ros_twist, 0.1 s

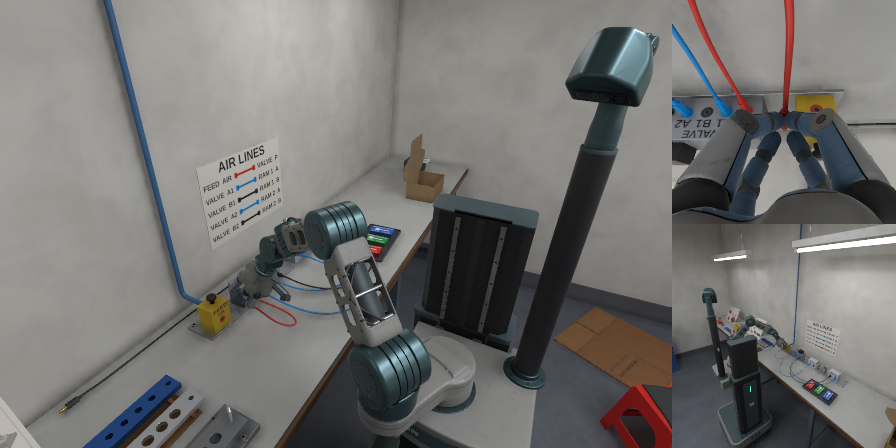R 42 -587 109, -1 -54 -84, 70 -61 38, 12, tips 0 -13 160, 14 0 160, 0 18 158, -18 0 158. Base. Camera 662 88 822, -76 -45 -47, -50 87 -1

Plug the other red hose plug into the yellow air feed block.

twist: {linear: {x: 0.113, y: -0.004, z: -0.092}, angular: {x: -0.04, y: 0.01, z: 0.03}}
gripper: {position: 0.000}
thumb: {thumb_x: 0.000, thumb_y: 0.000, thumb_z: 0.000}
index: {index_x: 0.000, index_y: 0.000, index_z: 0.000}
middle: {middle_x: 0.000, middle_y: 0.000, middle_z: 0.000}
ring: {ring_x: 0.000, ring_y: 0.000, ring_z: 0.000}
cmd_vel: {linear: {x: 0.000, y: 0.000}, angular: {z: 0.00}}
